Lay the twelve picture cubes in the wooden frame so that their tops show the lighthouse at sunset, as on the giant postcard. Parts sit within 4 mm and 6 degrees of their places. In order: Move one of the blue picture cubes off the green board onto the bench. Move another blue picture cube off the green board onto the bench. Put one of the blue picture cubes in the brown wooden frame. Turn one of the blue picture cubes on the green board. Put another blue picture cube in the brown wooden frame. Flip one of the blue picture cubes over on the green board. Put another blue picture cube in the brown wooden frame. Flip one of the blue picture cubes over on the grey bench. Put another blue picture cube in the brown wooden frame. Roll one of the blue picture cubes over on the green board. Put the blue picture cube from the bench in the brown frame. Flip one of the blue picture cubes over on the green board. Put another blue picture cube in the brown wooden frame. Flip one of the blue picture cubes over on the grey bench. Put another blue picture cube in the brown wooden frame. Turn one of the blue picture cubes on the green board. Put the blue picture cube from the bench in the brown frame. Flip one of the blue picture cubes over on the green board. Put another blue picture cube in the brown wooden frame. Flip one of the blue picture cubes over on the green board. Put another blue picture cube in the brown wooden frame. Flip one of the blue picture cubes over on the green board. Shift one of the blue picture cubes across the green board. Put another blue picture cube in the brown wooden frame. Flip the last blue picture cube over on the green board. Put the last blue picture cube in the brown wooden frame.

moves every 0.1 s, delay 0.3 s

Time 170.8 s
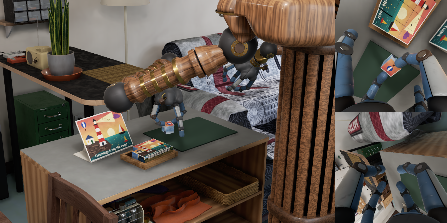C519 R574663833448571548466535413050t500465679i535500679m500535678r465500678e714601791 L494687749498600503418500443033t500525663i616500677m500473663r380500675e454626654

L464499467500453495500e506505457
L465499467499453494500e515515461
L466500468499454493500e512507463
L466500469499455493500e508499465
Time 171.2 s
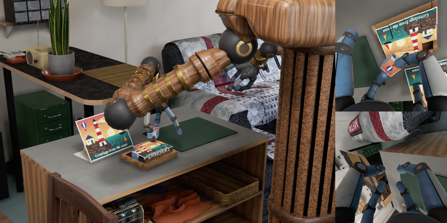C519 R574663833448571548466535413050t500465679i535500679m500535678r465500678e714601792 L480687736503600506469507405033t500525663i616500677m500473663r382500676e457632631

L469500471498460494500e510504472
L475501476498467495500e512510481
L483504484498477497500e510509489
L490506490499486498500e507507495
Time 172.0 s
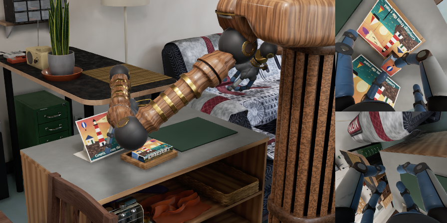C519 R574663833448571548466535413050t500465679i535500679m500535678r465500678e714601792 L456689714511599511571500430033t500525663i616500677m500473663r382500676e467640606

hold
hold
L501499500
L503500500
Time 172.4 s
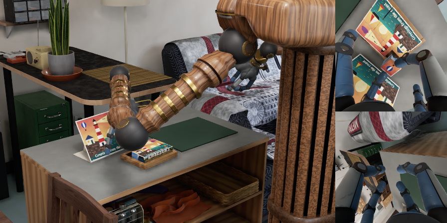C519 R574663833448571548466535413050t500465679i535500679m500535678r465500678e714601792 L456689714510599511571500430033t500525663i616500677m500473663r382500676e468640606

L504502501499500501500
L503506500
L502509500
L503509499
L504508499
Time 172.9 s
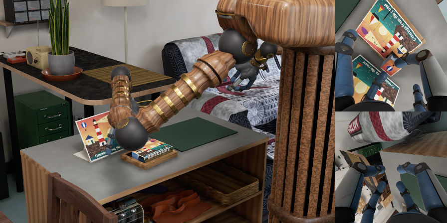C519 R574663833448571548466535413050t500465679i535500679m500535678r465500678e714601792 L457690715510599510571500430033t500525663i616500677m500473663r382500676e468640606

L505507499
L505506499
L504505499
L502505499
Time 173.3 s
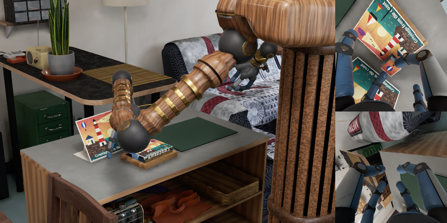C519 R574663833448571548466535413050t500465679i535500679m500535678r465500678e714601792 L458694715510599510571500430033t500525663i616500677m500473663r382500676e469642606

L501506500m499509494r501500500
L501507500
L500507500
L500506499r502500500
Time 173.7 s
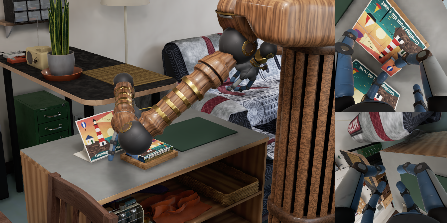C519 R574663833448571548466535413050t500465679i535500679m500535678r465500678e714601792 L459697714510599510571500430033t500525663i616500677m500472663r382500676e471644606

L501503499
hold
hold
Lt500497498m500505497
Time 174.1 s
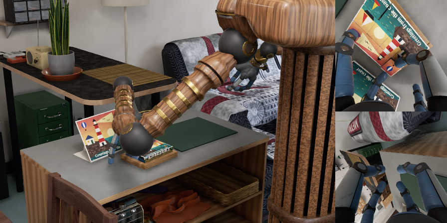C519 R574663833448571548466535413050t500465679i535500679m500535678r465500678e714601792 L459700715510599510571500430033t500525663i616500677m500472663r384500677e472645606

L501499499t500501500m500501500
Lm500499500
Lt500502500m500498500
Lt500503500m500497500
L500497499500501500500t500504500m500496500
L499488497500504502500t500506500i512500493m500496500r488500494e493491499
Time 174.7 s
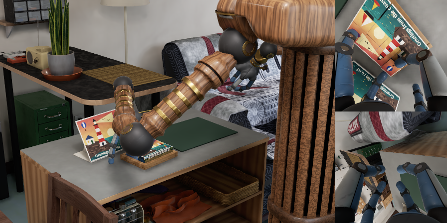C519 R574663833448571548466535413050t500465679i535500679m500535678r465500678e714601792 L459700715510599510571500430033t500525663i616500677m500472663r385500677e472645606

L497477493501509504500i517500491r483500491e488483495
L493460485500516508500i517500490m500499500r478500488e483471489
L490446478499524512500i516500489r485500490e479460484
L487442473498532516500i514500490r487500490e478450480
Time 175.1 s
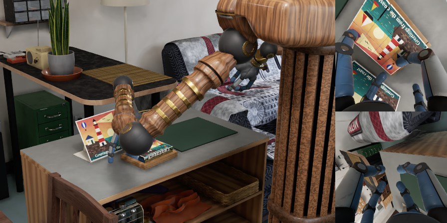C519 R574663833448571548466535413050t500465679i535500679m500535678r465500678e714601792 L459698714509599510569501428042t500530662i618500676m500468663r383500676e471644605

L485446470495536518500t500502503i511500491m500497503e480445476
L486455471494534516500t500506508m500491510r496500496e486448478
L489465476493528513500t500514516m500486515
L492476484495519509500t500515513m500486512
